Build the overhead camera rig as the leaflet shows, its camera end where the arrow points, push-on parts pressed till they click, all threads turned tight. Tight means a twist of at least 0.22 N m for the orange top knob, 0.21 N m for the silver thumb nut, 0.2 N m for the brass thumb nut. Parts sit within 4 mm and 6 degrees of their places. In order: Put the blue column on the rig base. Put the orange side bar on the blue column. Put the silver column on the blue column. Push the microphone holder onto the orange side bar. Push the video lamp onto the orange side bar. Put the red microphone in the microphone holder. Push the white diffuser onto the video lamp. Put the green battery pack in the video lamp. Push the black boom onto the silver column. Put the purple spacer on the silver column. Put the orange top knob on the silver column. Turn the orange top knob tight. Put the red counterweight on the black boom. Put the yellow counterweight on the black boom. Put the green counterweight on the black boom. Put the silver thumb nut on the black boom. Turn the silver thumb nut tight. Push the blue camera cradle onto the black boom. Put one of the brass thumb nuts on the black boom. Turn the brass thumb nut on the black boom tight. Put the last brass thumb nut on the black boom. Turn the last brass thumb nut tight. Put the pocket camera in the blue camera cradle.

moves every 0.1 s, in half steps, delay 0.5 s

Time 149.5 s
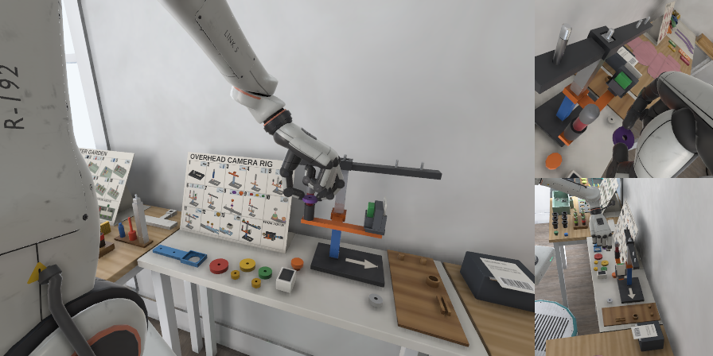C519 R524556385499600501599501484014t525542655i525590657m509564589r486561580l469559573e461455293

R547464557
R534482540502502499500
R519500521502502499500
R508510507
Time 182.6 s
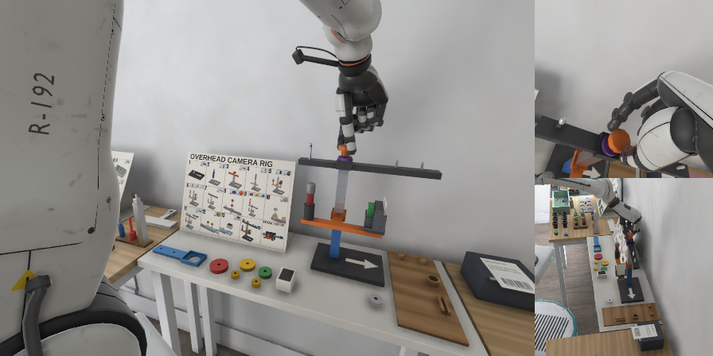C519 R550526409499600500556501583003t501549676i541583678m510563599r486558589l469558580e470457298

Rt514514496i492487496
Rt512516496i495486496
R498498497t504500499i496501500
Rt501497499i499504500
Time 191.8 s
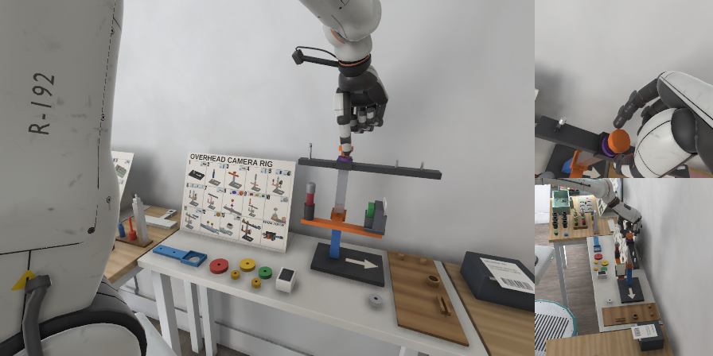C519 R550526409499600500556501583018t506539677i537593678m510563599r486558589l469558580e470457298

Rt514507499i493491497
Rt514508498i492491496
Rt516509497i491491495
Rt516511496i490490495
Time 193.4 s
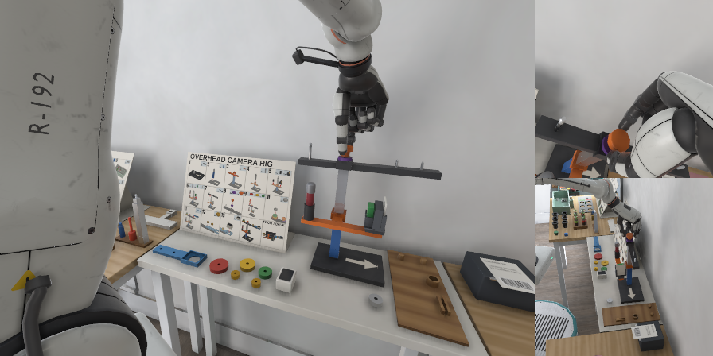C519 R550526409499600500556501583020t521537676i522595678m510563599r486558589l469558580e470457298

Rt510514499i493486497
Rt511513499i492486497
Rt513508499i493490497
Rt514507499i493491496
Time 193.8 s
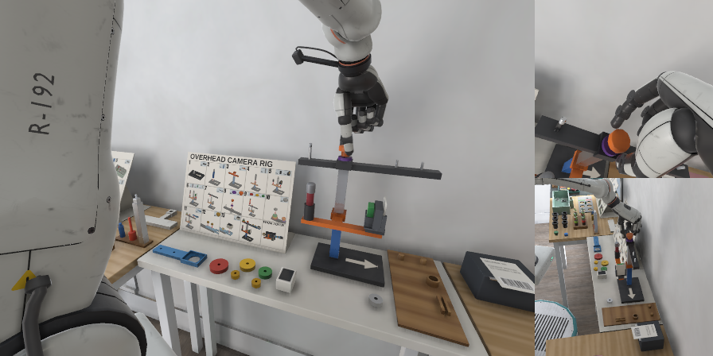C519 R550526409499600500556501583015t502541677i541591678m510563599r486558589l469558580e470457298

Rt515508499i492492496
Rt515509498i491491496
Rt516510497i491491496
Rt516511496i491489495
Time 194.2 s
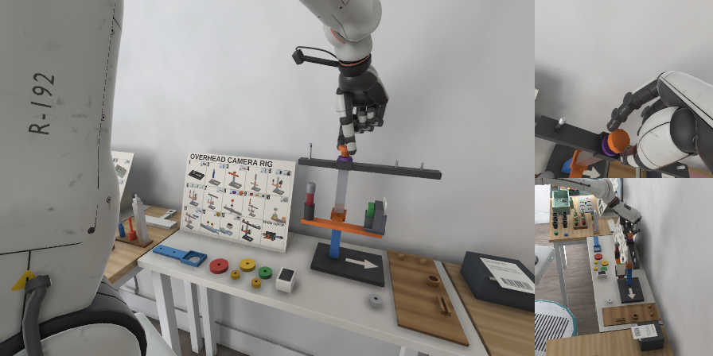C519 R550526409499600500556501583002t501549677i542583678m510563599r486558589l469558580e470457298

Rt515513496i492488496
Rt513515496i493487496
R498498497
Rt503498499i498503500
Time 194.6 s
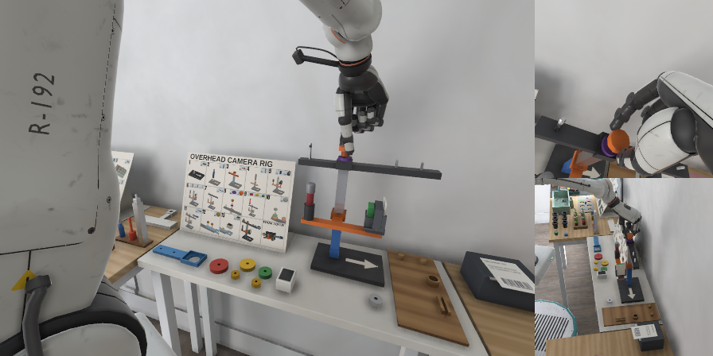C519 R550526409499600500556501583010t507544677i536587678m510563599r486558589l469558580e470457298

Rt501495499i500505500
Rt497496499i502505500
Rt490499500i509501500
Rt482505500i516496500
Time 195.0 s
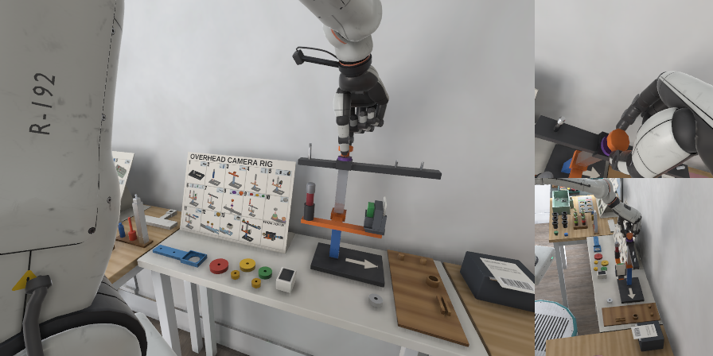C519 R550526409500600500556501583017t519539677i524592678m510563599r486558589l469558580e470457298

Rt480510500i519491500
Rt486511500i513490500
Rt497512500i503489499
Rt508513499i495487497
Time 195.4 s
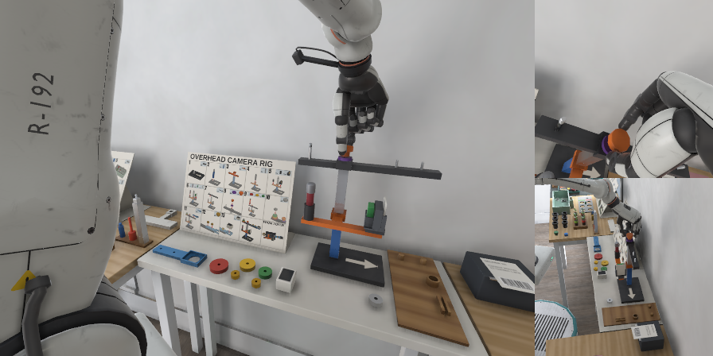C519 R550526409499600500556501583022t522537676i522596678m510563599r486558589l469558580e470457298

Rt512514499i492485496
Rt513508500i494489497
Ri493490497
Rt514507499i492491496
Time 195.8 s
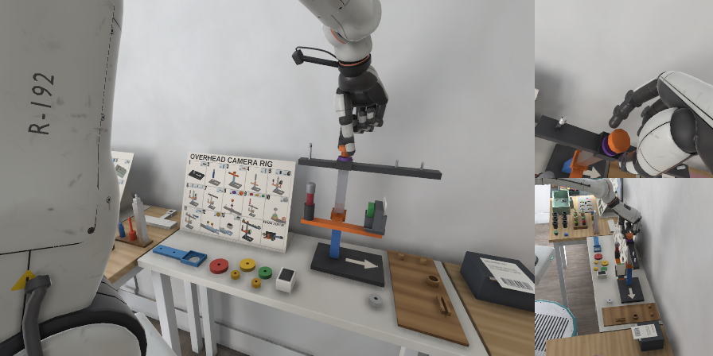C519 R550526409499600500556501583014t501542677i541591679m510563599r486558589l469558580e470457298

Rt515508498i491491496
Rt516509497i490491495
Rt516511496i490490495
Rt516512496i491488495
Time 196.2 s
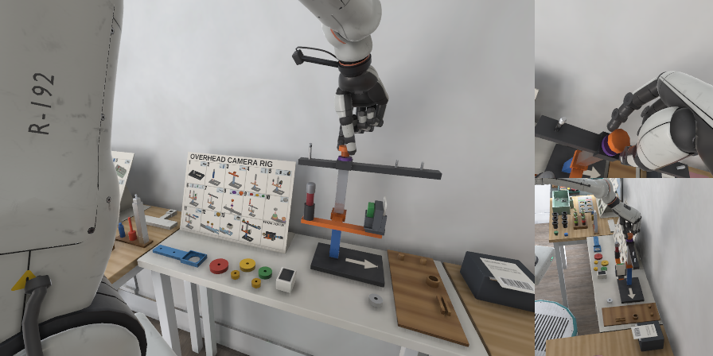C519 R550526409499600500556501583003t501549677i542583678m510563599r486558589l469558580e470457298

Rt514514496i493487496
Rt511515496
Rt503499500i497501500
Rt501496499i499504500
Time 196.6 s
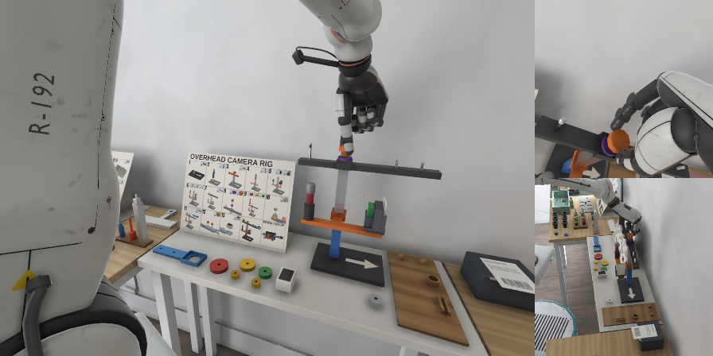C519 R550526409500600500556501583011t508543677i535589679m510563599r486558589l469558580e470457298

Rt500495500i500505500
R499498498t494498500i506503500
Rt485502500i514498500
Rt480508500i519492500
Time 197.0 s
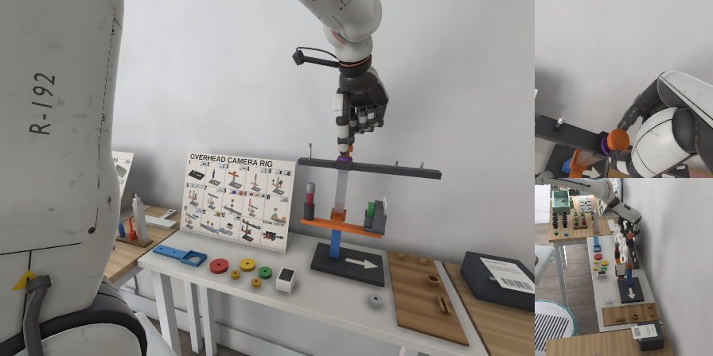C519 R550527409500600500556501583017t521540677i523592678m510563599r486558589l469558580e470457298

Rt482511500i516490500
Rt493511499i507490499
Rt504513499i498488498
Rt511514498i492485496
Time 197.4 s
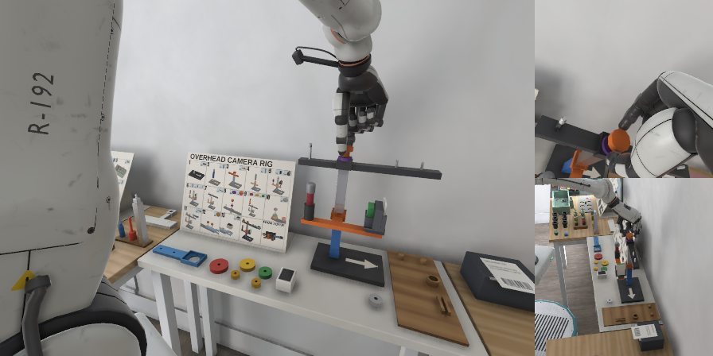C519 R550526409499600500556501583024t520535677i524597678m510563599r486558589l469558580e470457298

Rt513509500i493489497
Ri493490497
Rt513507499i493491496
Rt514508498i492491496
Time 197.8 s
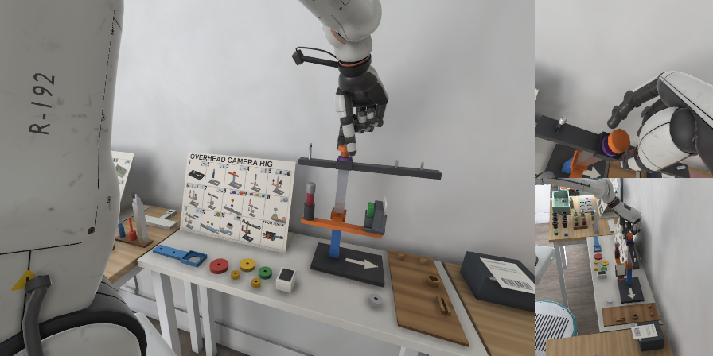C519 R550526409499600500556501583011t499543677i544588679m510563599r486558589l469558580e470457298

Rt515509497i491491495
Rt516510497i491490496
Rt516512497i491489496
Rt515513496i492488496
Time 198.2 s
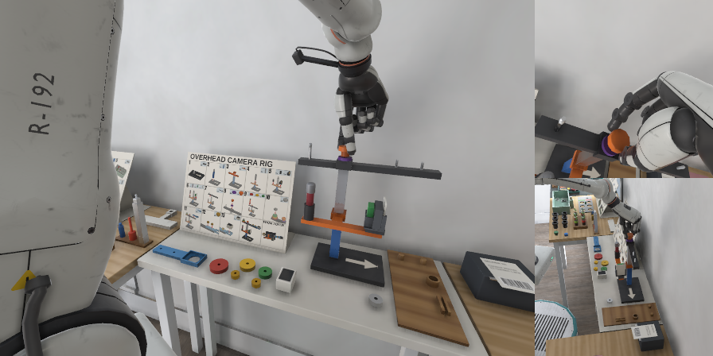C519 R550526409499600500556501583004t502549677i541584678m510563599r486558589l469558580e470457298

Rt513515496i493487496
Rt506500499i495501500
Rt502498499i498503500
Rt501496499i500505500
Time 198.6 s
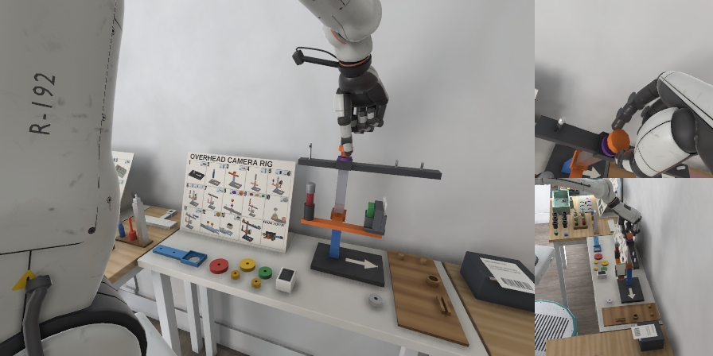C519 R550527409499600500556501583013t510542677i533589678m510563599r486558589l469558580e470457298

Rt497497500i503503500
Rt489500500i511500500
Rt481506500i517495500
Rt480511500i518490500
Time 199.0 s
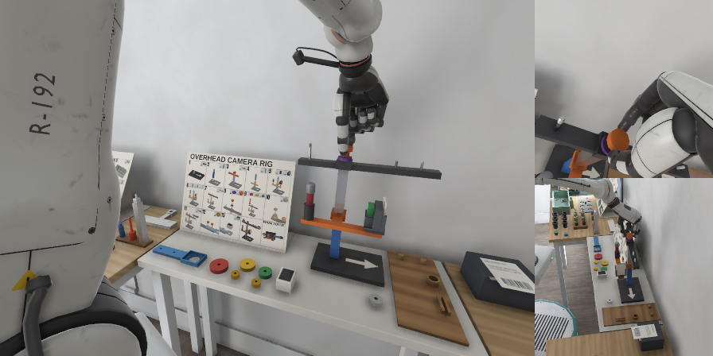C519 R550527409500600500556501583018t521539677i522592678m510563599r486558589l469558580e470457298

Rt488511500i511490499
Rt500512499i502489498
Rt509514499i494487497
Rt512514499i492486497
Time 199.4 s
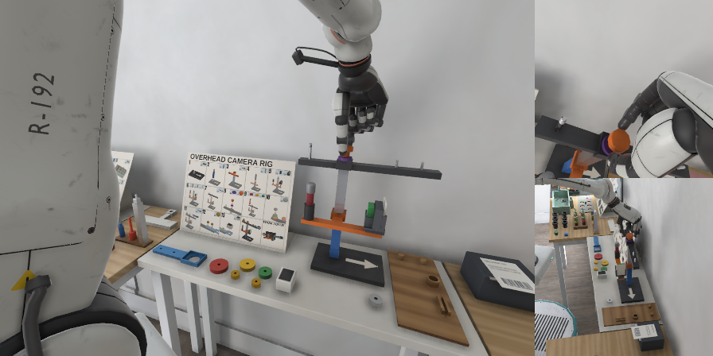C519 R550526409499600500556501583023t517535677i526596679m510563599r486558589l469558580e470457298

Rt512508500i493490497
Rt513508499
Rt515507499i493491496
Rt515508498i491491496
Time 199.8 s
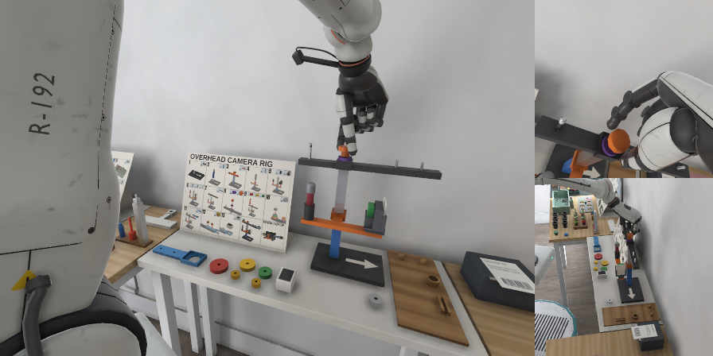C519 R550526409499600499556501583005t499548677i543585678m510563599r486558589l469558580e470457298

Rt517509497i490491495
Rt517511496i490490495
Rt516513496i492488496
Rt513515496i493487496
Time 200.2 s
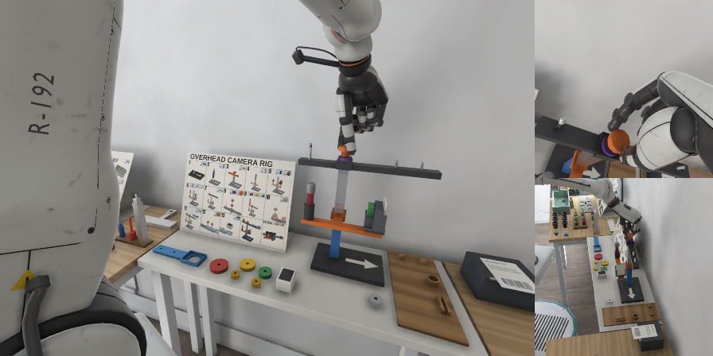C519 R550526409499600500556501583004t501549677i541584678m510563599r486558589l469558580e470457298

Rt511516496
Rt503498500i496502500
Rt501496499i499505500
Rt499496499i501505500
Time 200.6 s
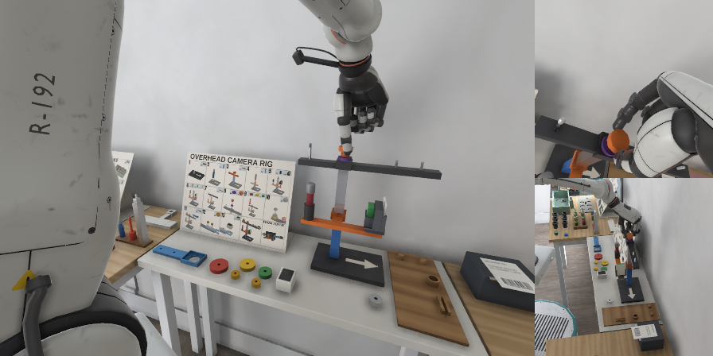C519 R550527409500600500556501583014t512541677i531590678m510563599r486558589l469558580e470457298

Rt492498500i508502500
Rt484503500i515497500
Rt480509500i519491500
Rt484511500i514489500
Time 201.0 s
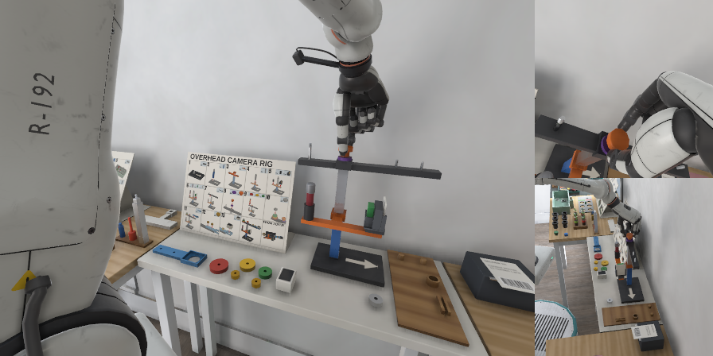C519 R550527409500600500556501583017t521539677i522592678m510563599r486558589l469558580e470457298

Rt495511500i505489499
Rt505513499i496488497
Rt511515499i492486496
Rt513509500i493490497
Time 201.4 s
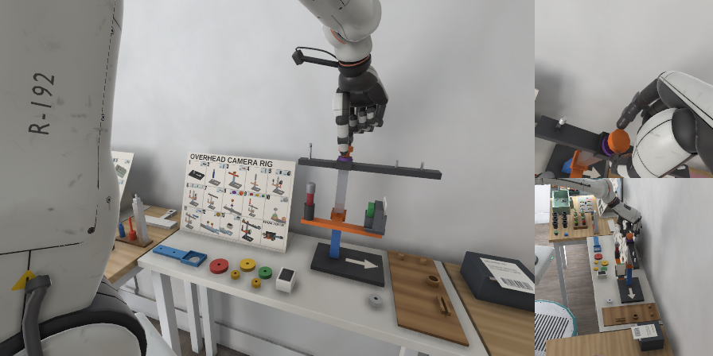C519 R550526409499600500556501583022t513536677i530596678m510563599r486558589l469558580e470457298

hold
Rt514508499i493491497
Rt514508498i492491496
Rt515509497i490491496
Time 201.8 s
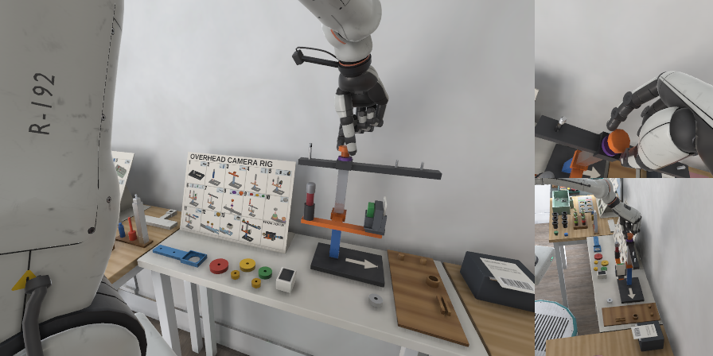C519 R550526409499600499556501583005t499548677i543584678m510563599r486558589l469558580e470457298

Rt516510496i490490495
Rt516512496i491489495
Rt515514496i493488496
R498498497t512516496i495487496
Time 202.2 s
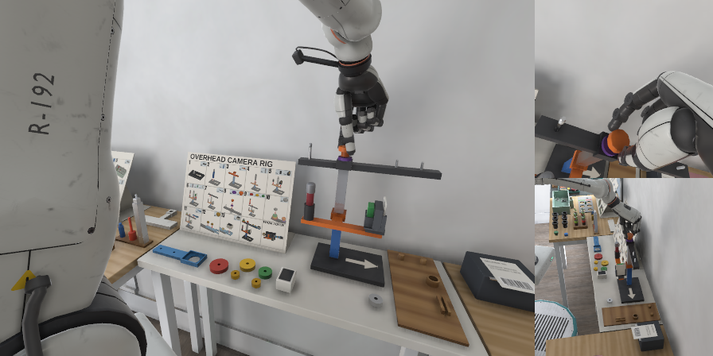C519 R550526409500600500556501583005t503548677i540584678m510563599r486558589l469558580e470457298

Rt504500499i496501500
Rt501497499i498504500
Rt500496499i500505500
Rt496497500i505503500
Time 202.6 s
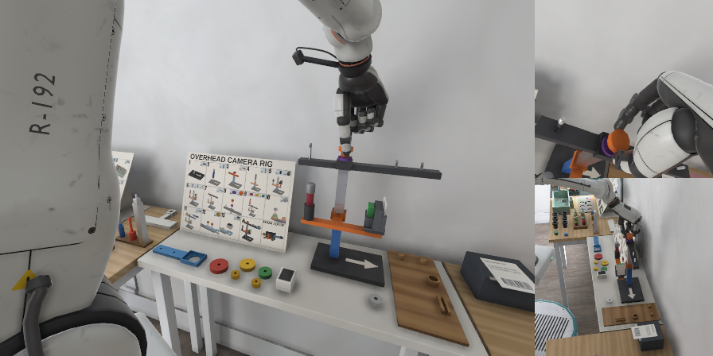C519 R550527409500600500556501583016t514540677i529591678m510563599r486558589l469558580e470457298

Rt487501500i512499500
Rt480507500i518493500
Rt481511500i518490500
Rt491511500i510490499
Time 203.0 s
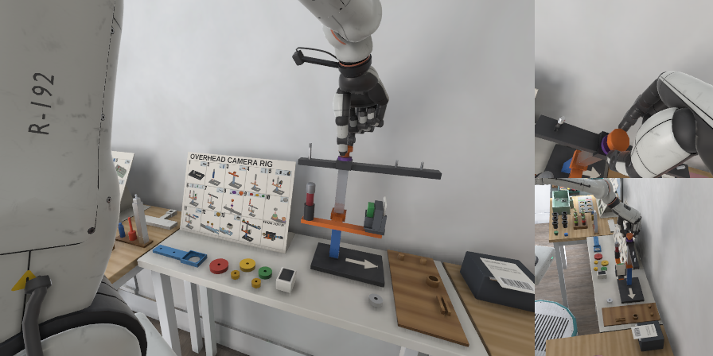C519 R550527409500600500556500583019t521538677i522593678m510563599r486558589l469558580e470457298

Rt502512500i499488498
Rt510514499i492486497
Rt511513498i492486496
Rt513508499i494490497
